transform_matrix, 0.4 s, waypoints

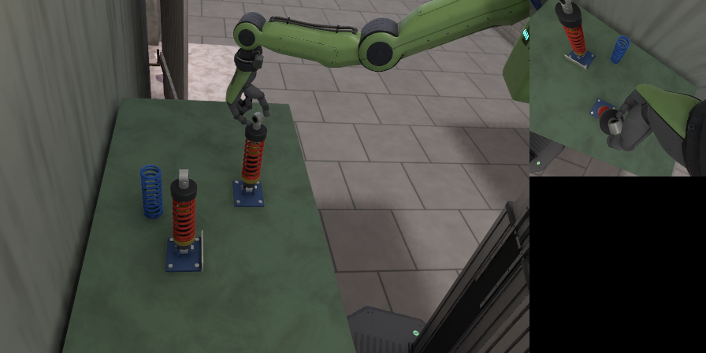R 587 -170 274, -59 -14 -80, 77 18 -61, 23, tips 15 20 124, 15 73 126, 7 44 69, -10 40 62. Base. Camera 436 772 916, 8 -75 -66, -97 -21 11
matrix: -0.230 0.775 -0.589 0.587 0.973 0.179 -0.144 -0.170 -0.006 -0.606 -0.795 0.274; gripper: 0.023; thumb: 0.015 0.020 0.124; index: 0.015 0.073 0.126; middle: 0.007 0.044 0.069; ring: -0.010 0.040 0.062
base: 0.000 0.000 0.000

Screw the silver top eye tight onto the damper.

matrix: -0.917 0.319 -0.241 0.586 0.400 0.750 -0.528 -0.168 0.012 -0.580 -0.815 0.274; gripper: 0.024; thumb: 0.015 0.019 0.124; middle: 0.006 0.044 0.073; ring: -0.010 0.040 0.066
